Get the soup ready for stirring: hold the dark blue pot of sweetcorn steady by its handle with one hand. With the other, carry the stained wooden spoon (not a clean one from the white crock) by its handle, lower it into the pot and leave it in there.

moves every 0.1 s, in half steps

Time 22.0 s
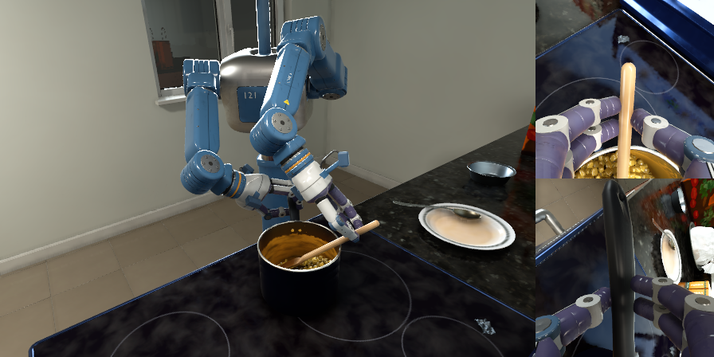C525 R511598424579554531559420489014t500483645i512513646m488514646e456529483 L537587382560572466472480406006t500513645i512490646m488490647e523508477

Lt500489495i500508497m500511495
Lt500501500i500499500m500500501
Rt500527486i500483493 Lt500502500i500498500m500498500
Lt500504500i500496500m500496500
Lt500511500i500488500m500487499
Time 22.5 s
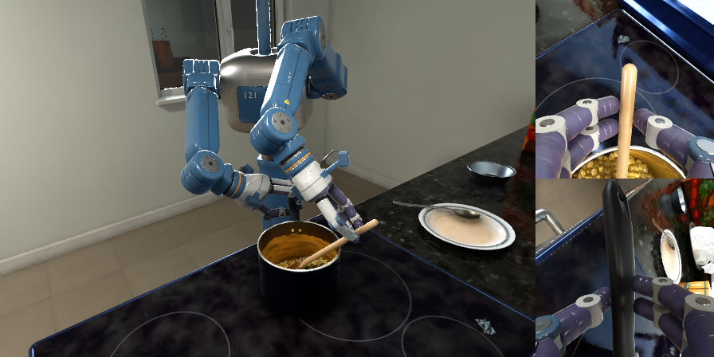C525 R511598424579554531559420489014t500483645i512513646m488514646e456529483 L537587382560572466472480406013t500517645i512486646m488487647e523508477

Lt500512500m500487499
Lt500507500m500491499
Lt500501500m500497500
Lt500499500
hold
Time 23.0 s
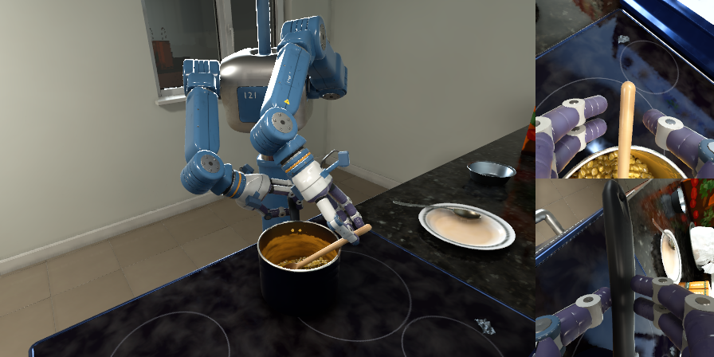C525 R511598424579554531559420489014t500483645i512513646m488514646e456529483 L537587382560572466472480406032t500525645i512476646m488476647e523508477

L497486508
Rt500525487i500484494m500481492 L490468513
Rt500513495i500492498m500490497 L486448519
Rt500499500i500501500m500501500 L486432525t500501500i500498500m500498500
Rt500498500i500502500m500502500 L498420529t500513500i500487500m500487500
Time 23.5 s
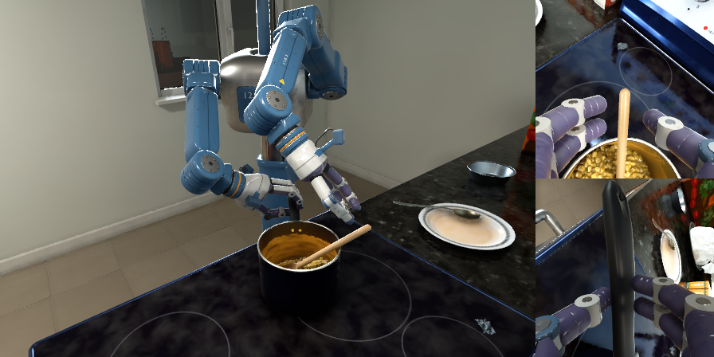C525 R511598424579554531559420489017t500481646i512514646m488516647e456529483 L534576385560572466472479406034t500526645i512475646m488475647e521502481

Rt500496500i500504500m500504500 L516410535t500519500i500481500m500481500
Rt500489500i500513500m500512500 L528414534
Rt500477499i500527499m500523499 L533426530
R492500523t500480500i500525500m500523500 L529446525
R479494517i500516500m500515500 L521464520
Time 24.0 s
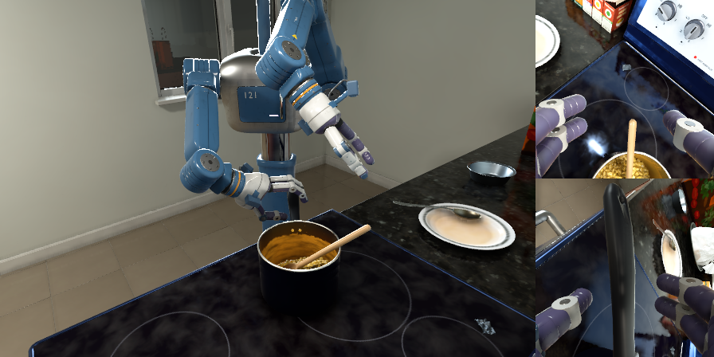C525 R510597424578554531559420489062t500460646i512539646m488538647e456528483 L541558392560573466471479406069t500544645i512457646m488458647e525488491

R465484514i500505500 L510480513
R456476513i500501500
R449466514 L500496504
R447460519
R452460525
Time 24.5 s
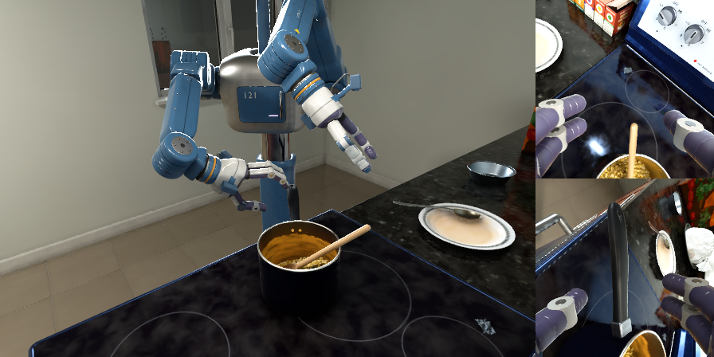C525 R498586421578554530559420490068t500457646i512542647m488542647e450523483 L542556392560573466472480406069t500544645i512457646m488457647e526487493

R462464528
R473476530
R481488529
R491498525
R497508525508500499500
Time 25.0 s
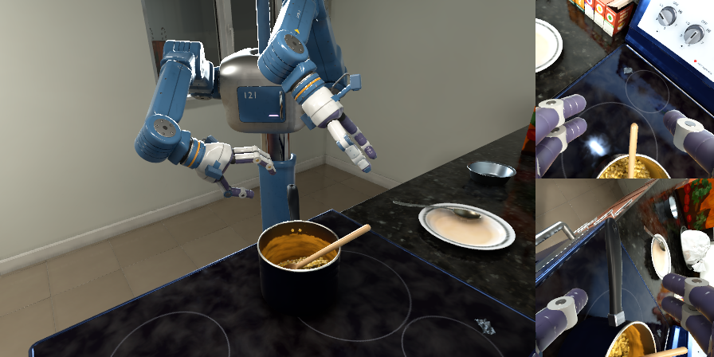C525 R492579422578554530559420490068t500457646i512542647m488542647e446517485 L542556392560573466472480406069t500544645i512457646m488457647e526487493

hold
hold
hold
hold
hold
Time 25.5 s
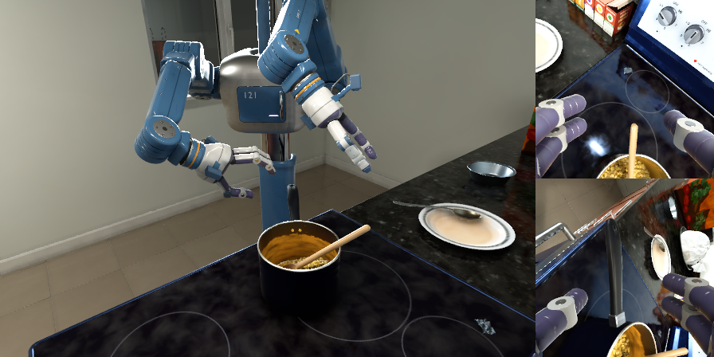C525 R492579422578554531559420490068t500457646i512542647m488542647e446518485 L542556392560572466472480406069t500544645i512457646m488457647e526487493

R503508525
hold
hold
hold
hold
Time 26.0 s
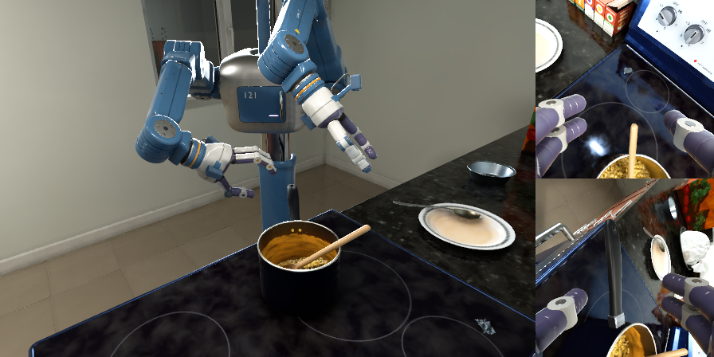C525 R492579422578554531559420490068t500457646i512542647m488542647e447517485 L542556392560572466472480406069t500544645i512457646m488457647e526487493

hold
hold
hold
hold
hold
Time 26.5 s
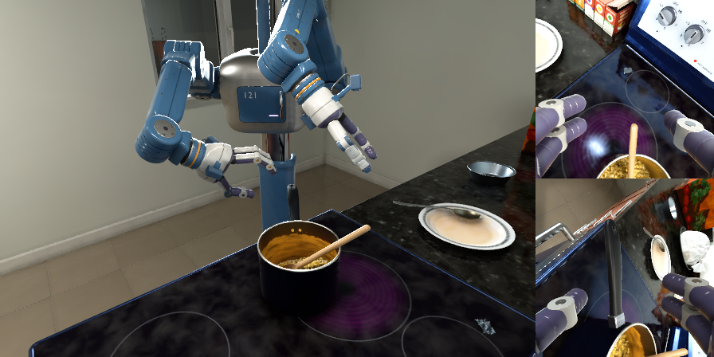C525 R492579422578554531559420490068t500457646i512542647m488542647e446517485 L542556392560573466472480406069t500544645i512457646m488457647e526487493

hold
hold
hold
hold
hold
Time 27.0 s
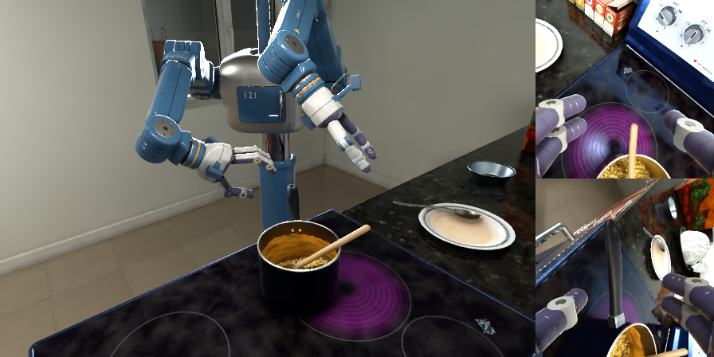C525 R492579422578554531559420490068t500457646i512542647m488542647e446517485 L542556392560573466472480406069t500544645i512457646m488457647e526487493

hold
hold
hold
hold
hold
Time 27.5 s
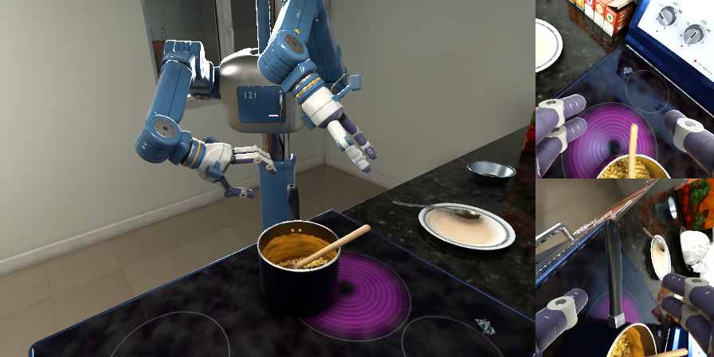C525 R492579422578554531559420490068t500457646i512542647m488542647e446517485 L542556392560573466472480406069t500544645i512457646m488457647e526487493

hold
hold
hold
hold
hold
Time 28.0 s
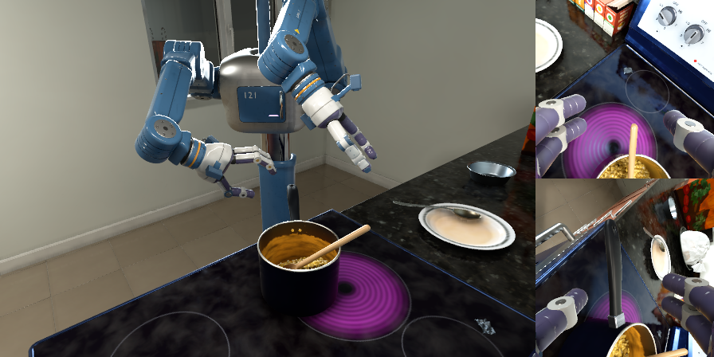C525 R492579422578554531559420490068t500457646i512542647m488542647e446517485 L542556392560573466472480406069t500544645i512457646m488457647e526487493

done
